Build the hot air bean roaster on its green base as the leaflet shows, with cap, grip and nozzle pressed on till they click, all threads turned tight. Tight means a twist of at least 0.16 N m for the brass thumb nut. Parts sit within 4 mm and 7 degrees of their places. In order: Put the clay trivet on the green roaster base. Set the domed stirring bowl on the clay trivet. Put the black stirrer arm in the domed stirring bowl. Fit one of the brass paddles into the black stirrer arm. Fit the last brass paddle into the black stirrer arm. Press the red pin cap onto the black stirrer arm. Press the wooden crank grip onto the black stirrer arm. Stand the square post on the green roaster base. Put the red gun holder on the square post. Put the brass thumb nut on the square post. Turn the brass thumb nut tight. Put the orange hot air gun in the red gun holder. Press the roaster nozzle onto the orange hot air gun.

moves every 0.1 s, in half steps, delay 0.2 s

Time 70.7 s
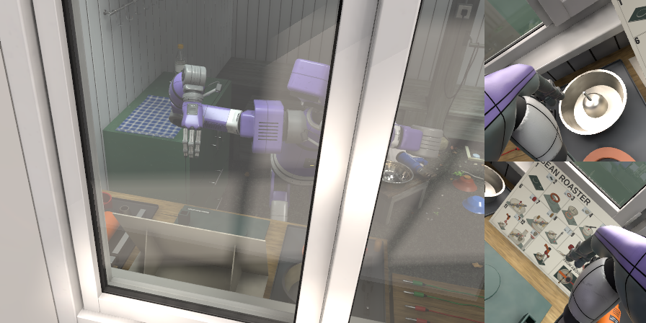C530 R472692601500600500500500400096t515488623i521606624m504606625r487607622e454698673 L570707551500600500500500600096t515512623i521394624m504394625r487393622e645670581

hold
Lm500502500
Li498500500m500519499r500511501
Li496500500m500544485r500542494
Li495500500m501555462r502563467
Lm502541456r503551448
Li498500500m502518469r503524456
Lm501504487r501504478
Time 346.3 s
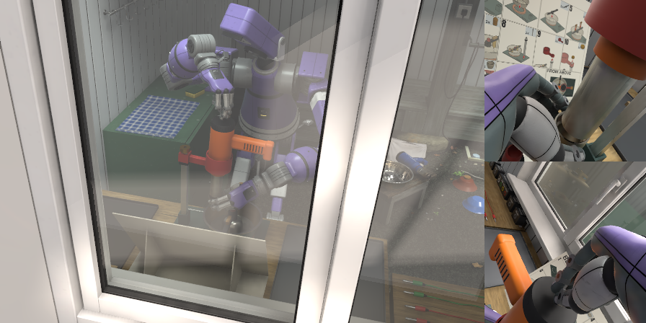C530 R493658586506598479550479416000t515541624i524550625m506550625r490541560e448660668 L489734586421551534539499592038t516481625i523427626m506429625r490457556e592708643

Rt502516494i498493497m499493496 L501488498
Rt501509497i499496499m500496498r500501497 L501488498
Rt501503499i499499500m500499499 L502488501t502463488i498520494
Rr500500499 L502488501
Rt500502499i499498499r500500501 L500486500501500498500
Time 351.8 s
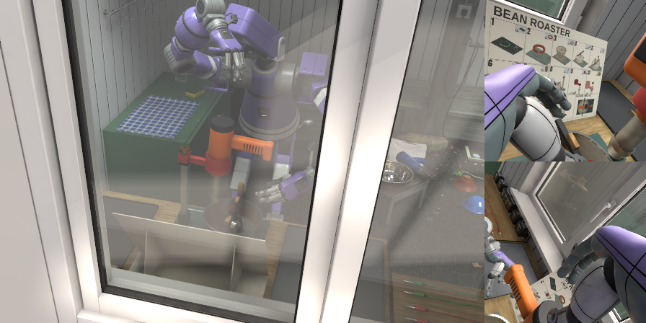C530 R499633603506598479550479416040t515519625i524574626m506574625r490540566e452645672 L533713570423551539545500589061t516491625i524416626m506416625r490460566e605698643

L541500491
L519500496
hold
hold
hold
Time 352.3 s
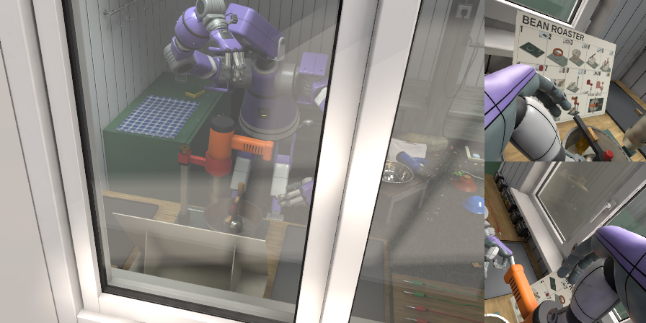C530 R499633602506598479550479416040t515519625i524574626m506574625r490540566e452645672 L543713568424551539545500589061t516491625i524416626m506416625r490460566e606696643

hold
hold
hold
hold
hold
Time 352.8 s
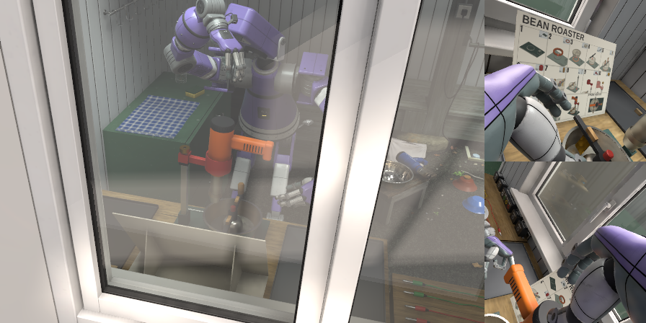C530 R499633603506598479550479416040t515519625i524574626m506574625r490540566e452645672 L543713568424552539545500589061t516491625i524416626m506416625r490460566e606696643

hold
hold
hold
hold
hold
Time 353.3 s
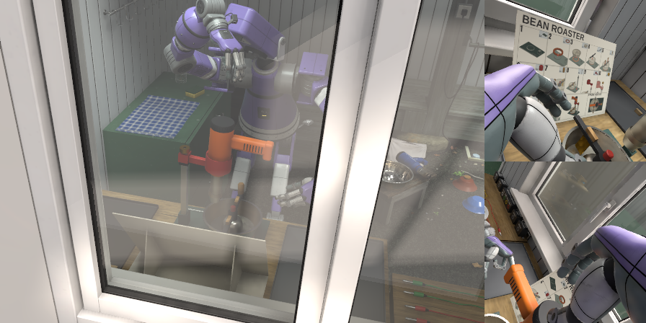C530 R499633602506598479550479416040t515519625i524574626m506574625r490540566e452645672 L543713568424552539545500589061t516491625i524416626m506416625r490460566e606696643

done
